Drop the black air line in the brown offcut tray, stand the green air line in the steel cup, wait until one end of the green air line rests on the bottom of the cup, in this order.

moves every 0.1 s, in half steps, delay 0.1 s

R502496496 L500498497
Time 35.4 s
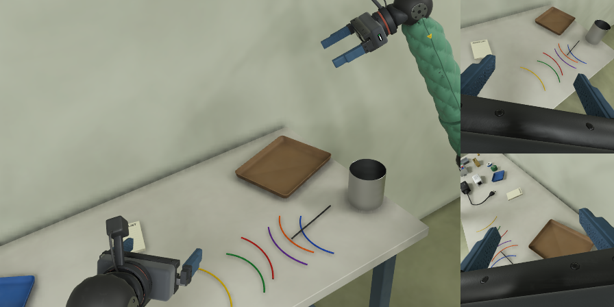C535 R549633533411544491492503600110e656719529 L461651396518544588597505478110e456729275

R501498494500502500500
R499504493497508500494
R496516485493516498500
R492526481491526495494
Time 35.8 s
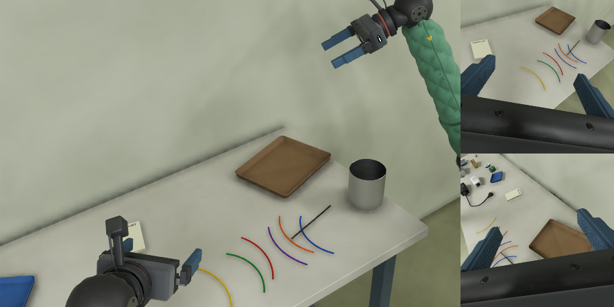C535 R549634532410544494496505600104e656720529 L461651396518544588597505478110e456729275

R492534476487532493500
R490536475485534491495
R491540472485536491500
R492538473487536493496
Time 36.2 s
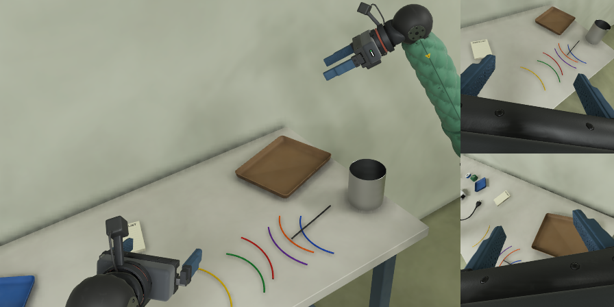C535 R546642528413549509519514597094e658722528 L461651396518544588597505478110e456729275

R492538473487536493500
R492536473485534491495
R491538472485534491500
R494540472484536492495
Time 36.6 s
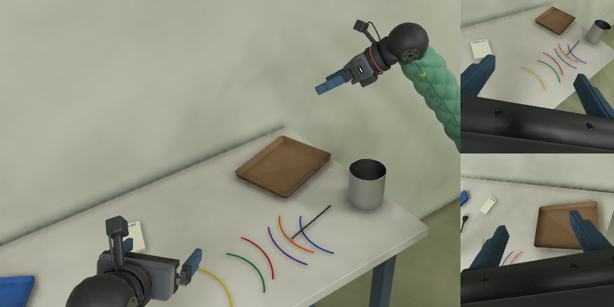C535 R544650523421555525543522587085e662719528 L461651396518544588597505478110e456729275

R494538472485536494500
R494538472487536493495
R494540469485534491500
R495540471485534491495
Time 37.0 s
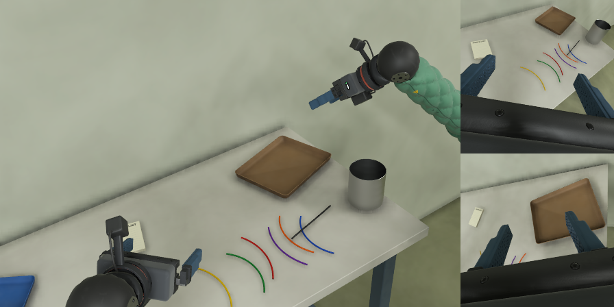C535 R542659518432562539565527571075e665711530 L461651396518544588597505478110e456729275

R495538471485536491500
R494538469485536491495
R495536471487534493500
R498530474488528494500
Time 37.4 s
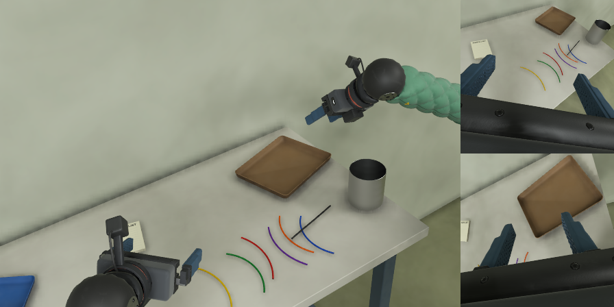C535 R541668512447571547582529549065e669693532 L461651396518544588597505478110e456729275

R498526478488524494496
R500526477488526494500e523322484
R499528476488528494500
R495530471488528494495
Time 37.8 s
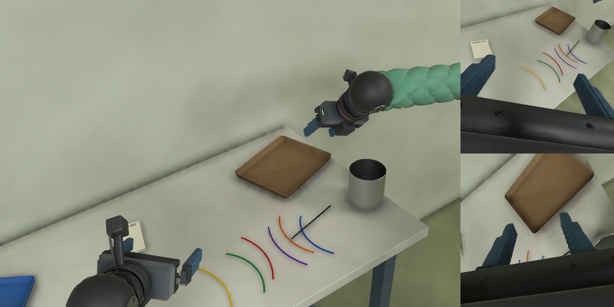C535 R540674508460576550591529529061e674663532 L461651396518544588597505478110e456729275

R495534471487530493500
R495538468484532492495
R497538467484534492500
R497538467485536494495 L503496498
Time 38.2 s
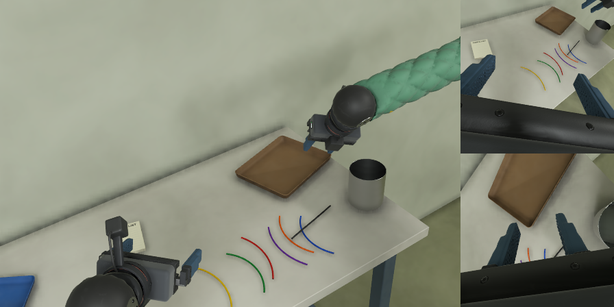C535 R539682502475583550596526505051e669632527 L461651396518544588597505478110e456729275

R496538465485536494500
R495538464484536492495
R496536465484534492500
R496538465485536491495
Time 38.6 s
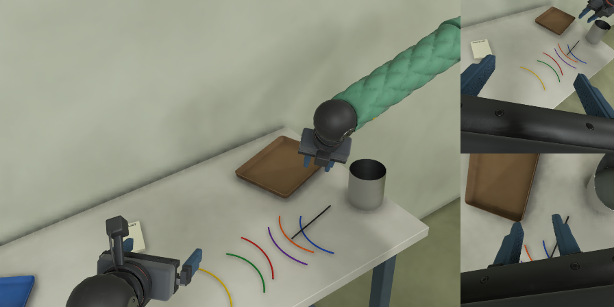C535 R538691496492589545595520477041e655615524 L461651396518544588597505478110e456728275

R494538466484536492500
R495538464484536492496
R495536464485534494500
R495534464487534493495e428488498
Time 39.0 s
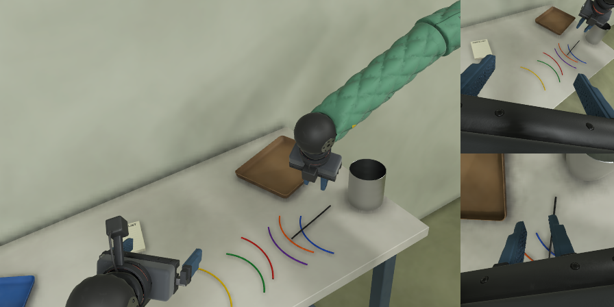C535 R536700489508593535587511452032e641606522 L461651396518544588597505478110e456728275

R494534466487532493500
R495530471488528494500
R496520478489520496500
R499510486493512498500
